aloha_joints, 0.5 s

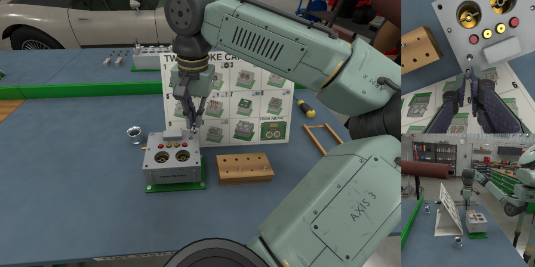R joints 48 113 -63 114 123 -103 82, 580 110 1013, 0 0 -100, 10 100 0, 8. Torso joints 584. Base. Head 13 45. Camera 236 18 1316, 69 15 -70, 22 -98 0
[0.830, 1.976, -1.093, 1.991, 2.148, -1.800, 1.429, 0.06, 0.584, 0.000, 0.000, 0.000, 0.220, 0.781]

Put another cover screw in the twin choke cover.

[0.833, 1.958, -1.111, 2.017, 2.128, -1.783, 1.436, 0.05, 0.584, 0.000, 0.000, 0.000, 0.219, 0.781]
